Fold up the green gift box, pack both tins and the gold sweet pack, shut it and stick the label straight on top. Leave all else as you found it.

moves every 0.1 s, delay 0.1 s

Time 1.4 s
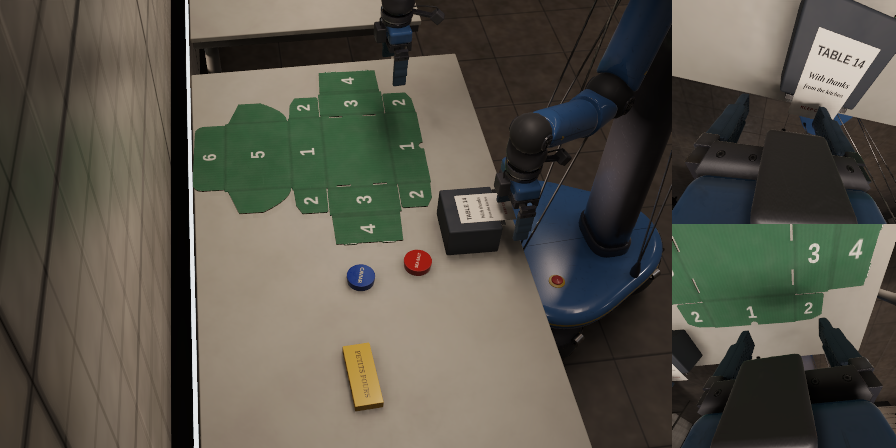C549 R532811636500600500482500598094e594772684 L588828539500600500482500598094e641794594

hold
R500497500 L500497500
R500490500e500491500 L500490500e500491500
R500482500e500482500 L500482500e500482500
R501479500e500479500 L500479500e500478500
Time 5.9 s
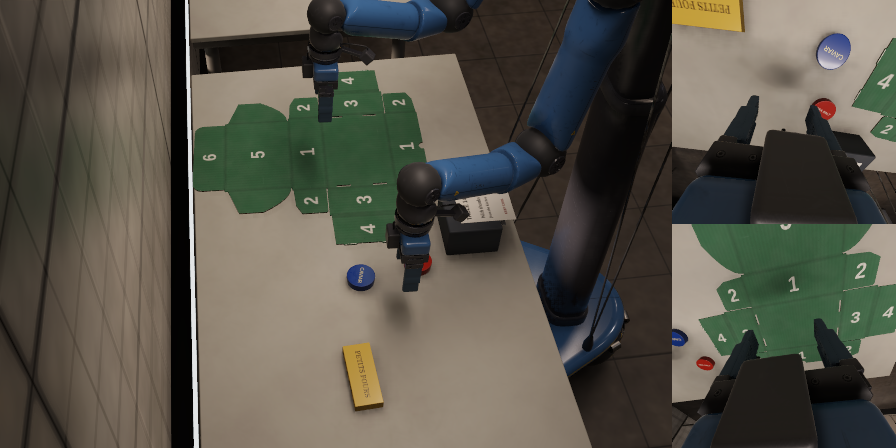C549 R496813609495600498492502600067e566779646 L533825506497600497492503600054e599790550

R524526540500500501460 L506515539500500500460
R524526539500500502460 L506515538499500501460
R525526540500500503462 L506514539499500501472
R525526541499500503500 L507513540499500501500
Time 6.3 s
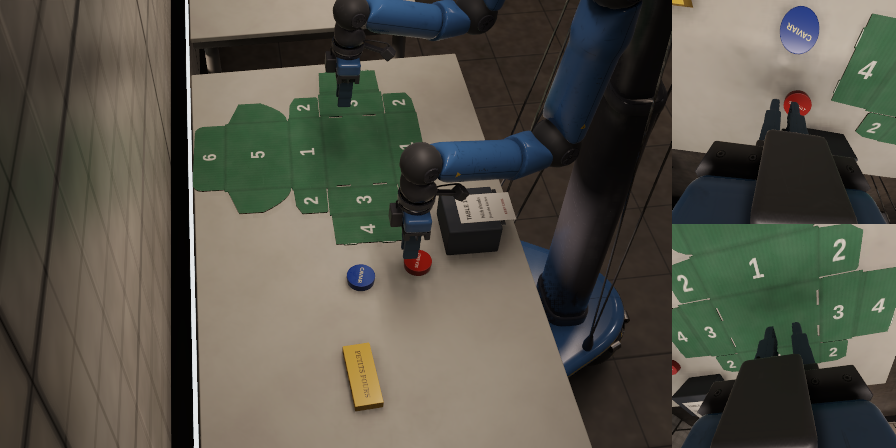C549 R507825627492600497492502600010e583788658 L536831523497600495492505600000e609792558

R525526542 L507513540
R526525542500501501500 L506514540
R527522541501501500500 L506514540500501500500
R529520542503500498500 L506514540500501499500
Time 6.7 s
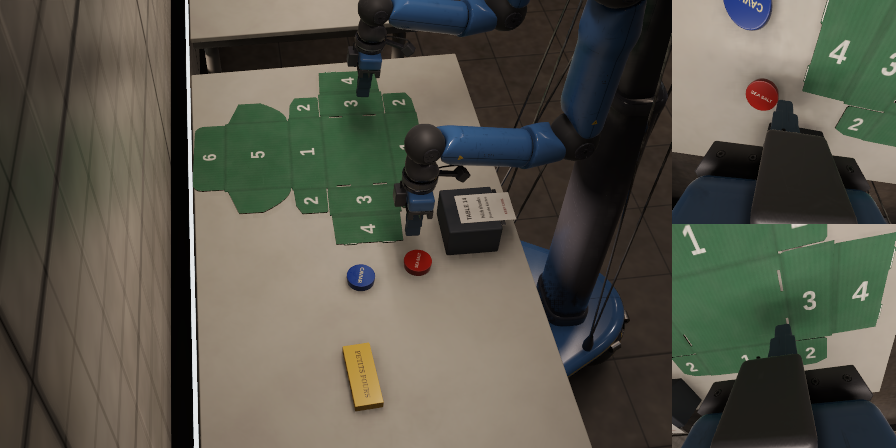C549 R518835646490599497492503600000e600792667 L539837541496600494492506600000e618792561

R531518543504500495500 L506513540502500498500
R531515541504500494500 L506512539503500498500
R526512534504500495500 L506510533502500498500
R520509526503500496500 L505507525502500498500
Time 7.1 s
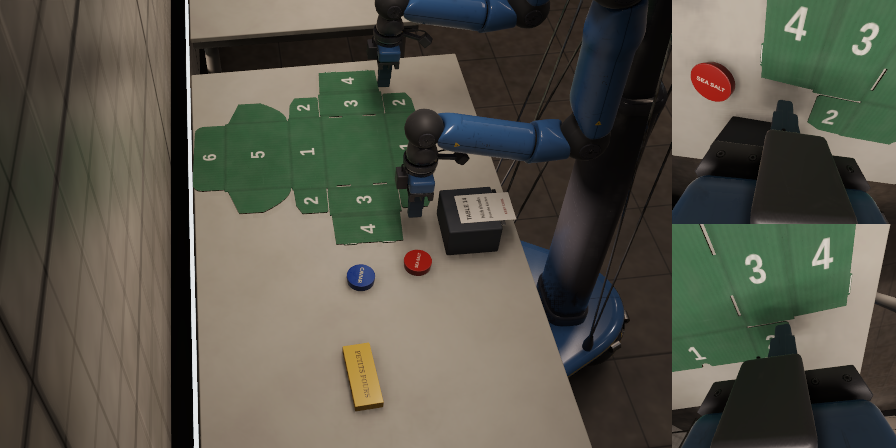C549 R531842663498600502492498600000e612792669 L542843558499600495492505600000e622792561

R511504514 L502503513
R503501504501500499500
L500500500
hold
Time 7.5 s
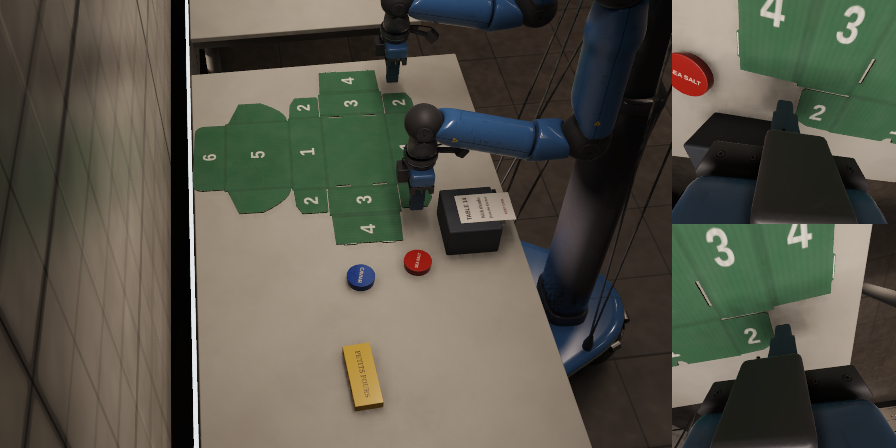C549 R534844667500600503492497600000e614792669 L542844561500600497492503600000e622792561

R500500500 L500501500
R500505500 L500506501
R501511499500501500500 L500511503
R501514498 L500513503
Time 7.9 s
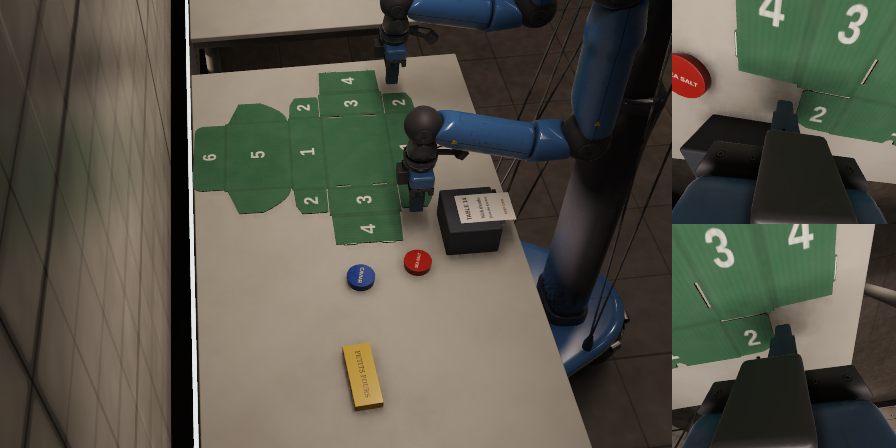C549 R534846666500600503493497600000e614792669 L542846562500600497492503600000e622792561

R501513498 L500513503
R501510499 L500510502
R500508499 L500507502
L500504501
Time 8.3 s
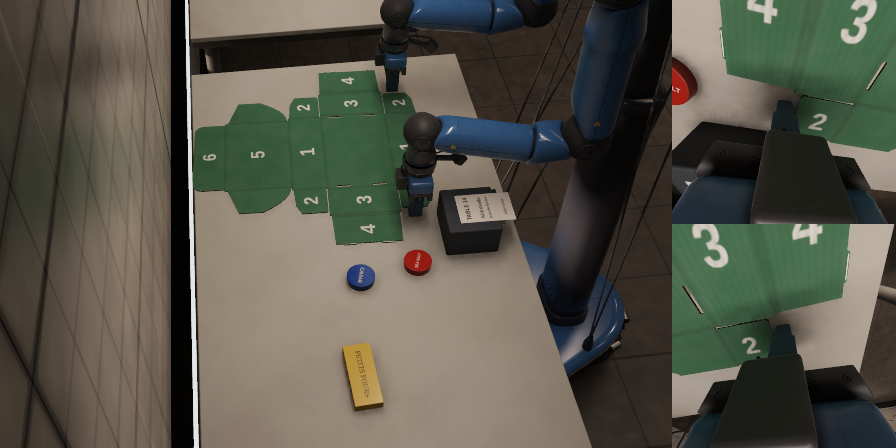C549 R534850666500600504493496600000e614791669 L542850563500600497492503600000e622792561

hold
L500505501500500499500
hold
L500504501
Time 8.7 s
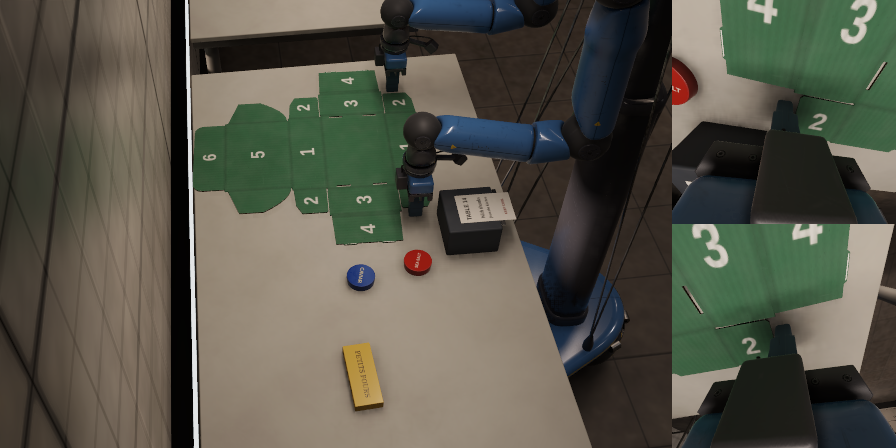C549 R534850666499600504493496600000e614792669 L542850563500600496492504600000e622792561

R501502498 L500503502
R501501496 L500501504
R501500492 L499501509
R501500490500500500500 L499501511
R501500493 L500501508
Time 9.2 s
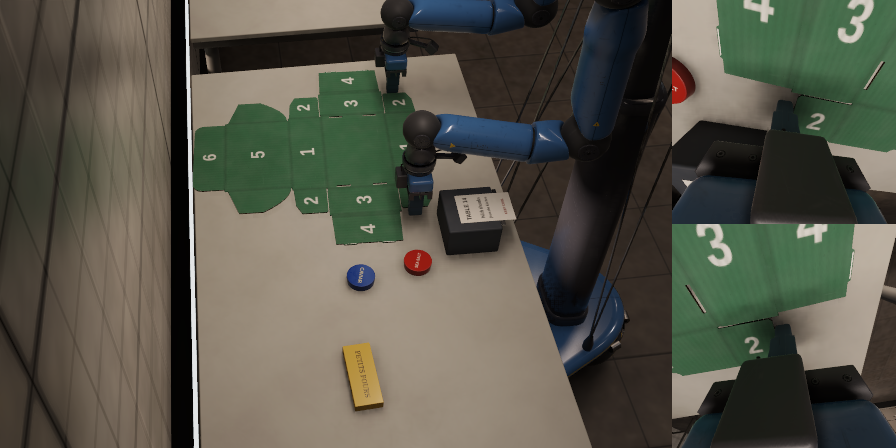C549 R535850664500600504493496600000e614792669 L542850565500600496492504600000e621792560

L500501506
hold
hold
R500496496497500500500 L500496506503501500500
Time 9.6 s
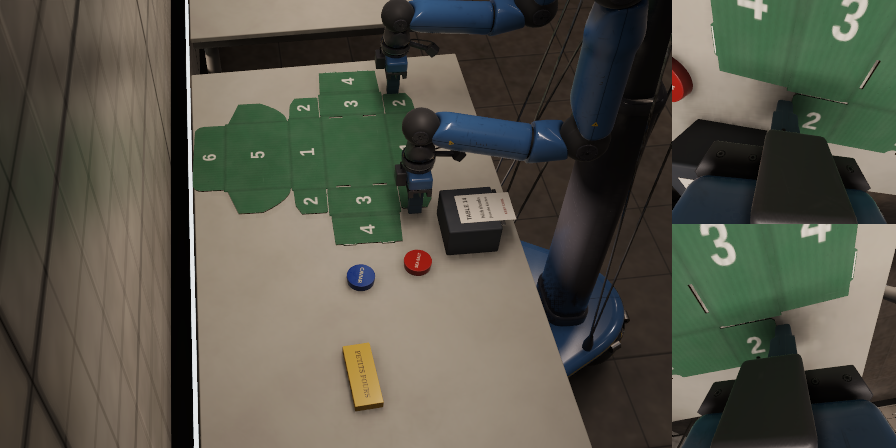C549 R535850664500600506493494600000e614792669 L542850565501600495492506600000e621792560

R500490495495500499500 L500491506505501500500
R500485493492499499500 L499486507508500501500
R501483491489499499500 L499483509511500501500
R501482490487500499500 L499482511514500501500
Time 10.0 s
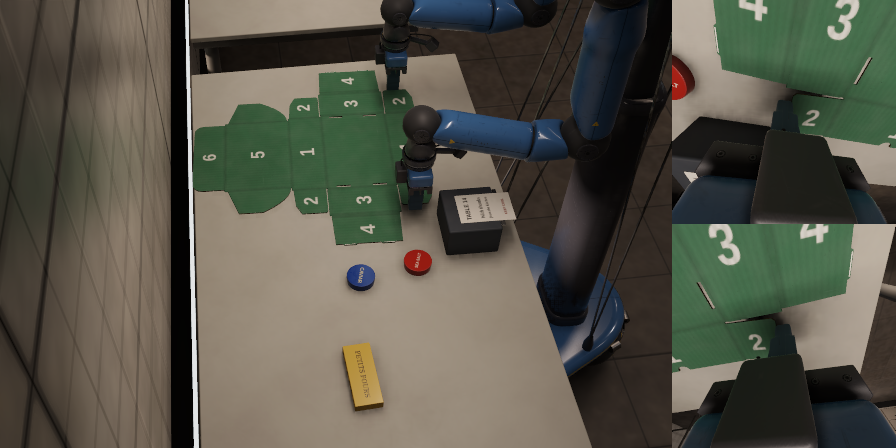C549 R535845663500600499493501600000e614792669 L542846566500600501492499600000e622792561

R501483489486500499500 L499483512515500501500
R500490492490500499500 L499490509510500501500
R500498496
hold
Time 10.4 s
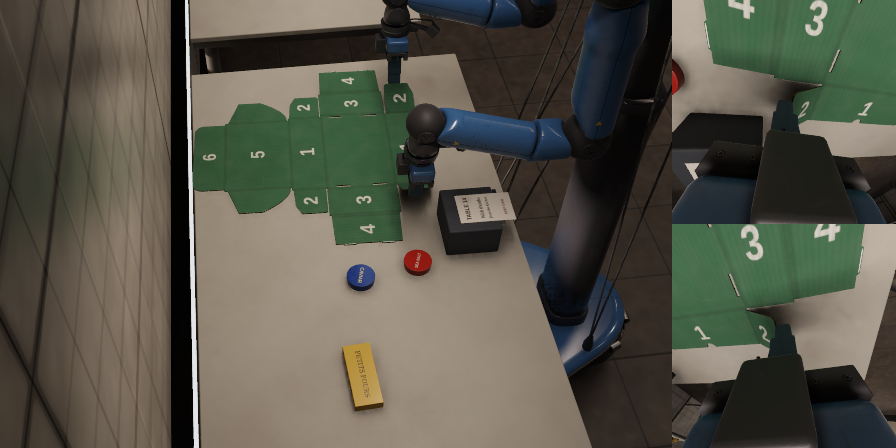C549 R535839660501599485493515599000e613792668 L542840569499599516492484598000e622792561

hold
R499509508506500500500 L500509490494501499500
R499518516513500501500 L501518480487501499500
R499522513511500501500 L501521485489500499500
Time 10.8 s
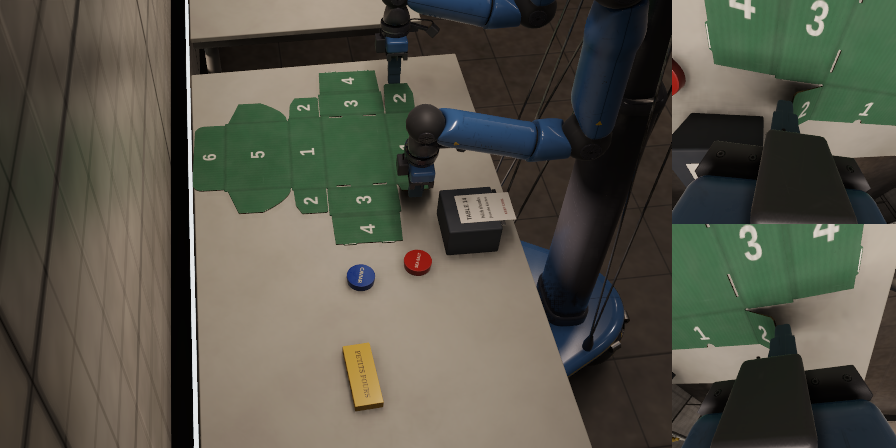C549 R535842663501600491493509599000e614792668 L542842566500600509493491599000e622792561

R500521504506500501500 L501521495494500499500
R501514496 L500514504497500500500
R501505491 L500505509
R500495491497500500500 L499495509503500501500
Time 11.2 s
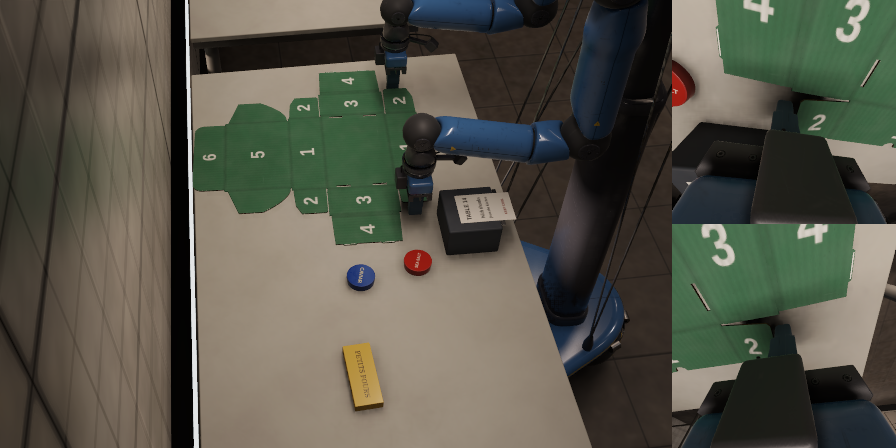C549 R535850663500600500493500600000e615792669 L542850564501600500493500600000e622792561

R500488493493500499500 L499489507508500501500
R501485491490500499500 L499485509511500501500
R501484489488500499500 L499483511512500501500
R501484488487500499500 L499483513513500501500
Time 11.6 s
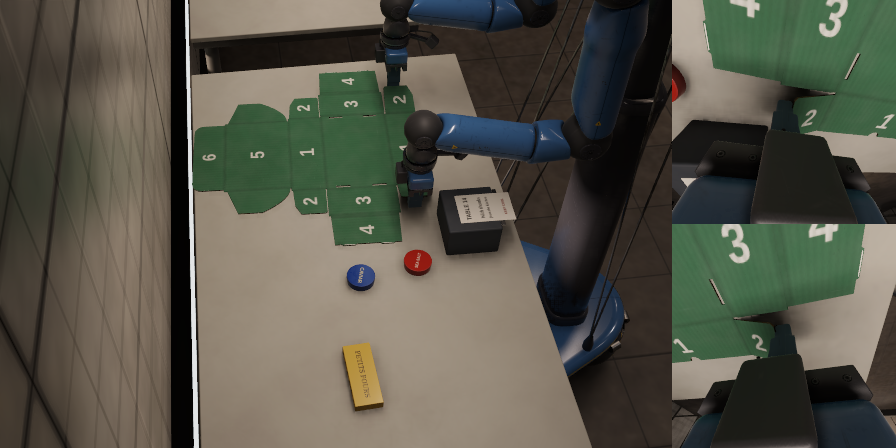C549 R535844660501599489493511599000e614792668 L542845567499599511493488599000e622792561

R501483486488500499500 L499484515512500501500
R501483482490500499500 L498484518510500501500
R502484477491500499500 L498483522509500500500
R502487473 L498487527
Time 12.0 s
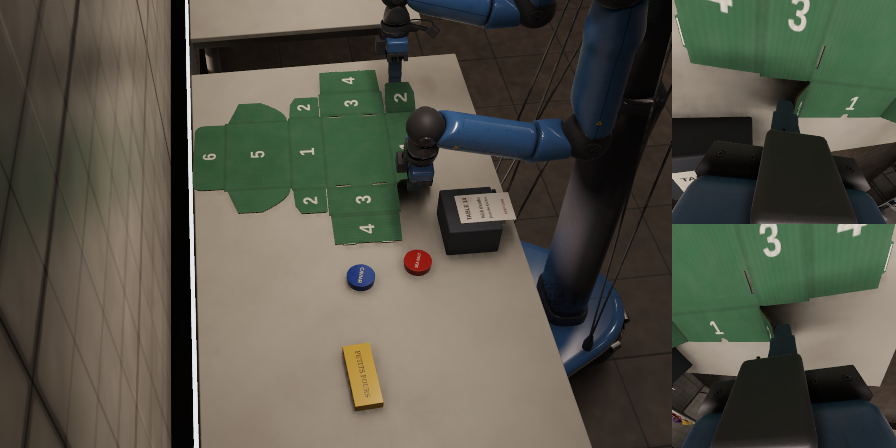C549 R535837653502596473494527596000e613792668 L541838575498596528493472596000e621792561

R502492470498500500500 L498493530502500500500
R503500469 L498500531
R503507470 L498507531
R502516474 L498516527
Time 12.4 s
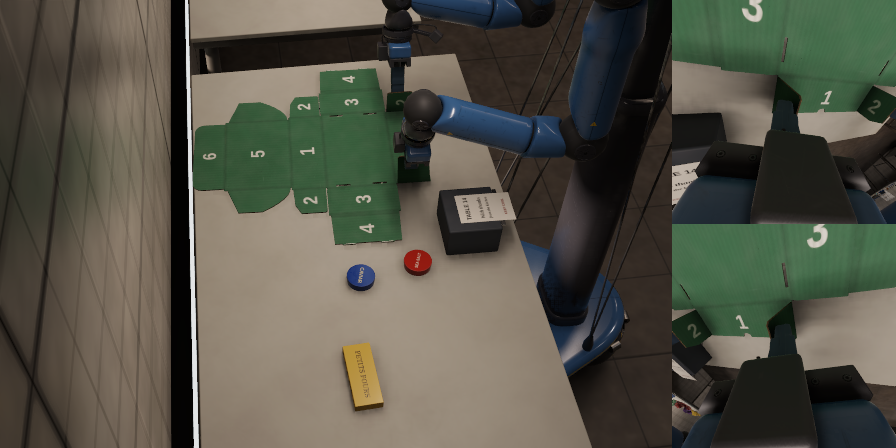C549 R536836640502595470494530595000e613792669 L540836588498595531493469595000e620792560

R501524479 L498523521
R501526485 L499526514
R501520492 L500520507
R500491507 L501491493
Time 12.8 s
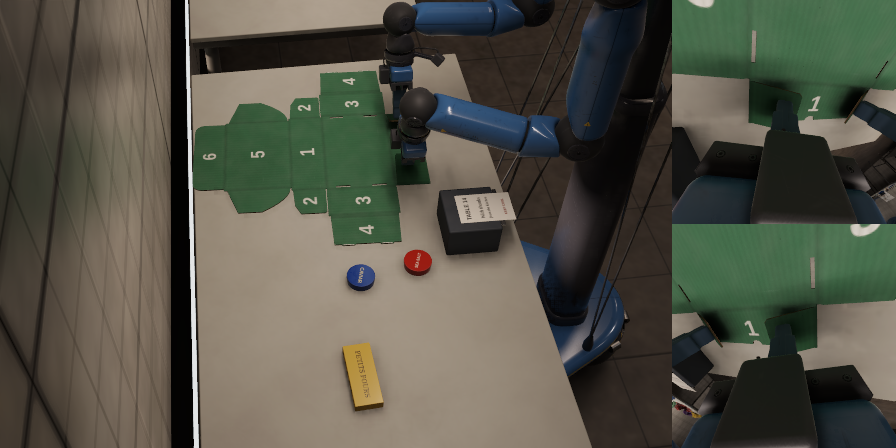C549 R537845632503595470494530595000e613792670 L540846596498595531493469595000e619792560

R498463523 L501463477499500500500
R495458539504500501500 L500458461496500500500
R489468548507500501500 L497468451493500500500
R473483544510500500500 L480483452491500499500
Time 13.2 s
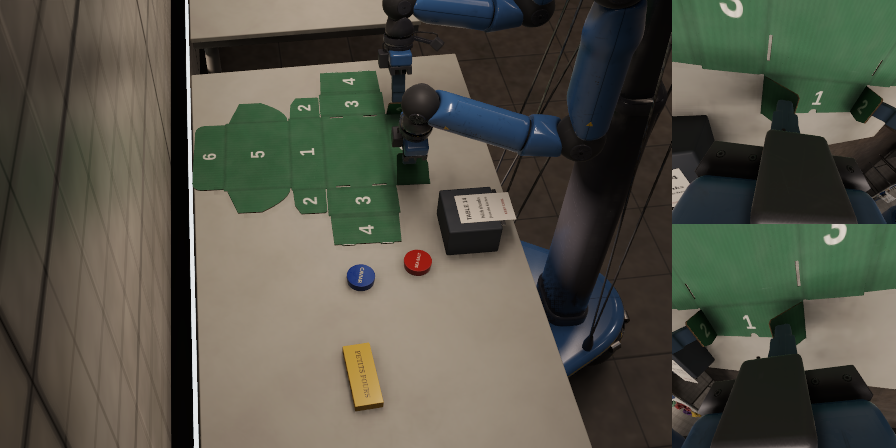C549 R535832644501596473493527596000e611792669 L540833584498596527493473596000e618792561

R456495534511500500500 L462496459489500498500
R444504523511500500500 L448504469489500499500
R439509515510500500500 L441509476490500499500
R438510511509500501500 L440510480491500499500
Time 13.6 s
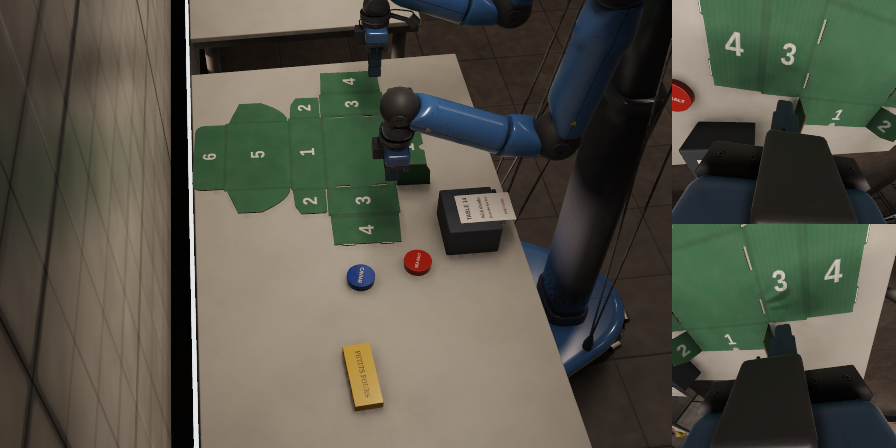C549 R516831657501599487493513599000e590790667 L522832568499599513493487599000e598790561

R440509510508500501500 L442509481492500500500
R441509510508500501500 L443509480492500500500
R444510510508500502500 L446510481492500500500
R460516507506500502500 L461516487494500501500
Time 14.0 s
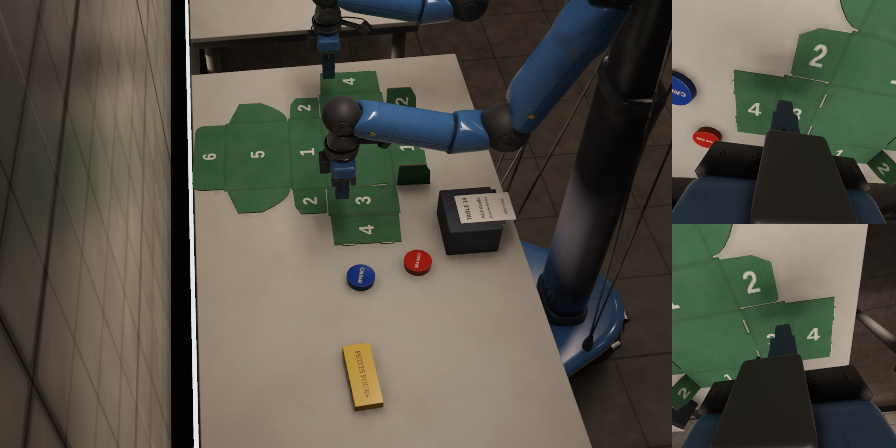C549 R489836661501600499493501600000e566782666 L497836560501600501493499600000e573781560

R478521504503500501500 L479521493496499501500
R492515502 L493514497
L500503499
hold
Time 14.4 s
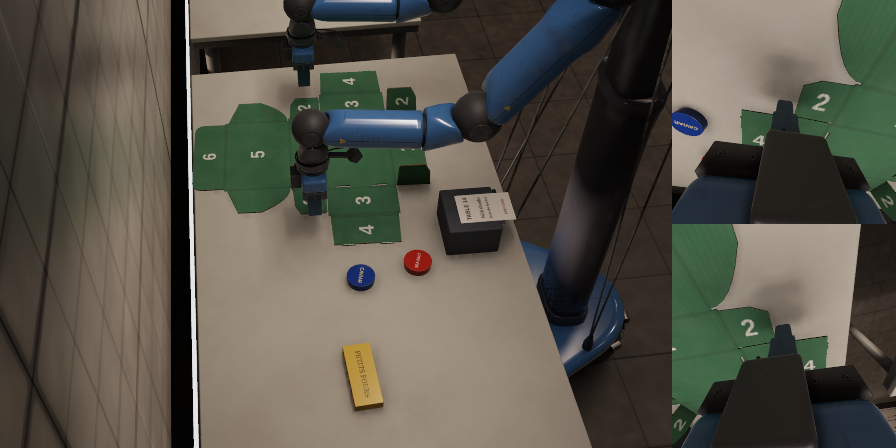C549 R480843663500600504493496600000e560779665 L488843557501600496492504600000e568778560

hold
hold
hold
R499501500 L498501500
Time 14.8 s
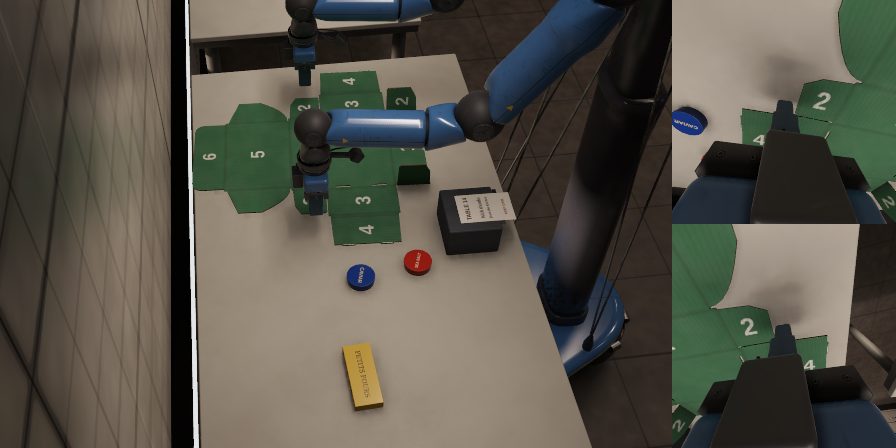C549 R481843663500600504493496600000e561779665 L489843557500600496492504600000e568778560

hold
hold
R500499500
hold
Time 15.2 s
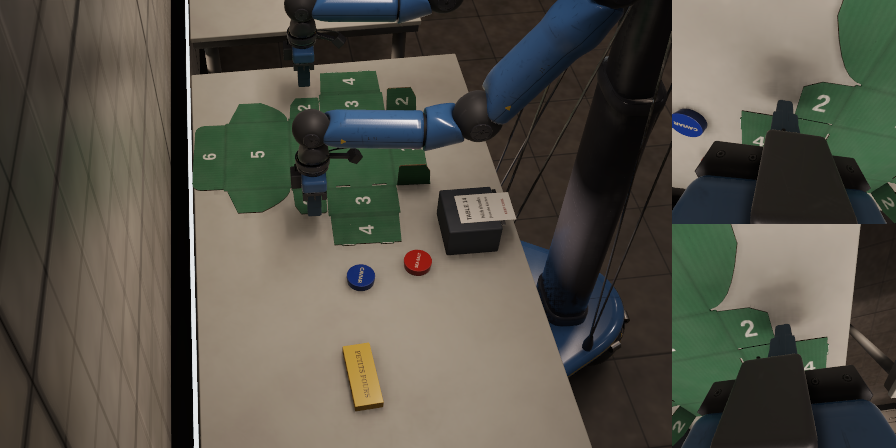C549 R481843663500600504493496600000e560779665 L488843557500600496492504600000e568778560

hold
R502509498 L499509502500501500500
R503518496 L499517504
R503518496 L499517505500501500500
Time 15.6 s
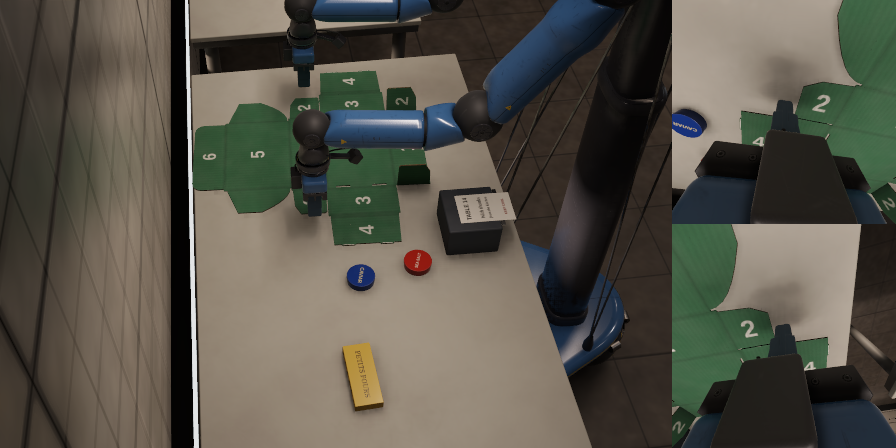C549 R481846662500600504493496600000e560779665 L488846558501600496493504600000e567778561

R502512496 L499512505
R502506493 L500506507
R501501490 L500502509
R501501492 L500501507
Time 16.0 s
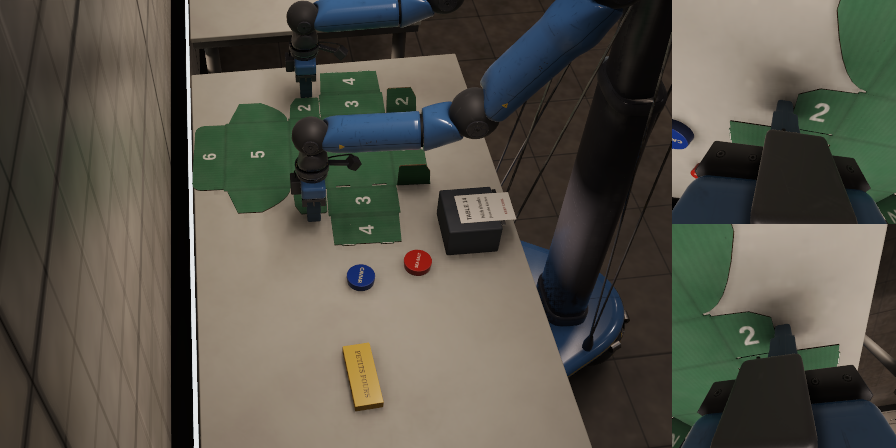C549 R482850660500600504493496600000e561779664 L488850560500600496494504600000e566777562

L500501505501501500500
hold
hold
R500496495 L500496506503500500500
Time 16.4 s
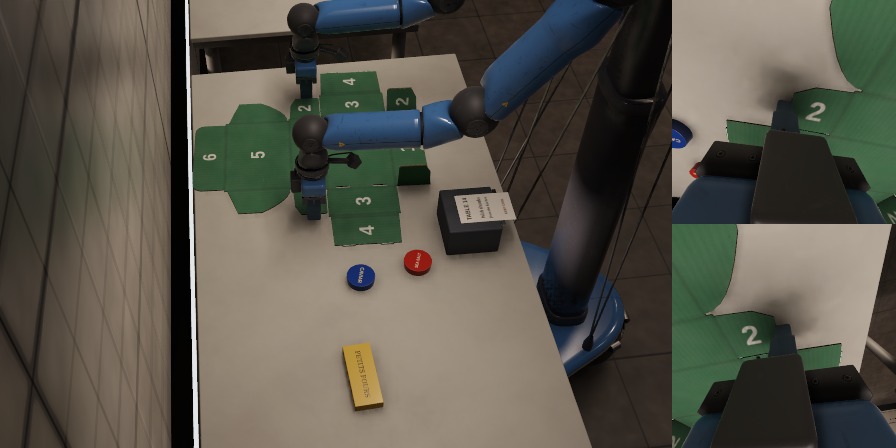C549 R482850660500600505494495600000e561779664 L488850561500600495494505600000e566777562

R500491495496500499500 L500490506505500500500
R500485493492500499500 L499485507508500501500
R501482491489499499500 L500483509510500501500
R502482489487499499500 L500482510513501501500
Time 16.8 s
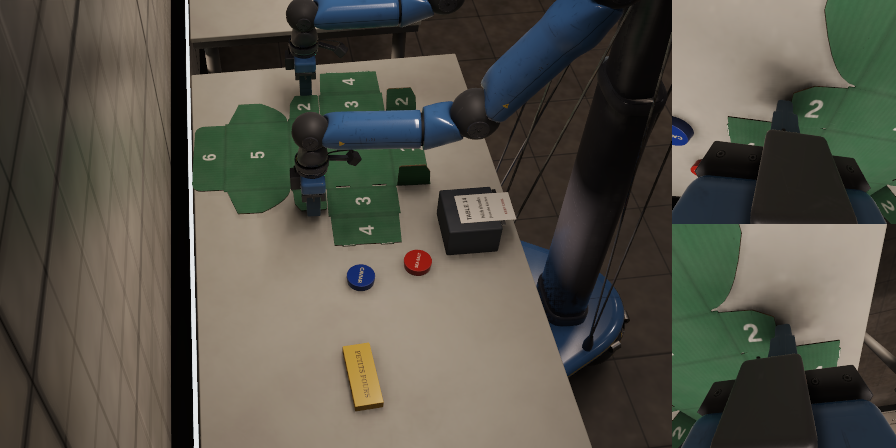C549 R482846659500600499494501600000e561779665 L488846561500600502494498600000e567778560

R501483489486500499500 L500483511514501501500
R501490492490500499500 L500490509510500501500
hold
hold
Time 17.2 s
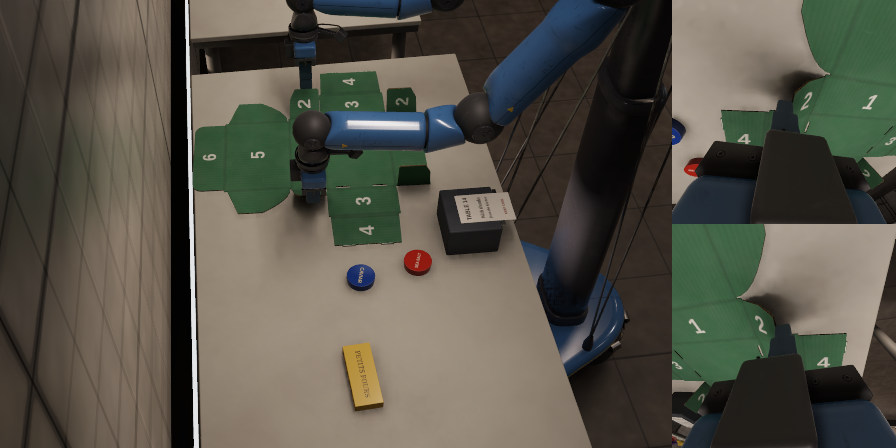C549 R482840656501599484494516599000e561779667 L488839564498599516494484599000e568778559

R499509508506500501500 L501509491494500499500
R499517516513500501500 L502518481487500498500
R500521513511500500500 L501521485489500499500
R500521505506500500500 L500521495493500500500
